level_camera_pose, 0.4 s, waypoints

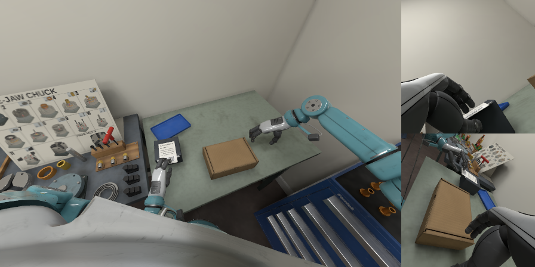R 273 486 339, 2 100 -1, -97 2 23, 63, tips 15 8 125, 21 86 125, 4 86 125. L -134 536 241, 12 59 80, 14 79 -60, 23, tips 15 -28 125, 21 -66 125, 4 -66 126. Base. Head 14 52. Camera 616, 0 79 62, 100 0 0
R568622335502600499403502523063t500500500i500500500m500500500 L466634310512559580514579440023t500500500i500500500m500500500 B500500500 E500500

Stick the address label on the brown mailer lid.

R568622335503600499403503523064 L465634315512559580515579440022t500500499i500499500m500501500 E499500
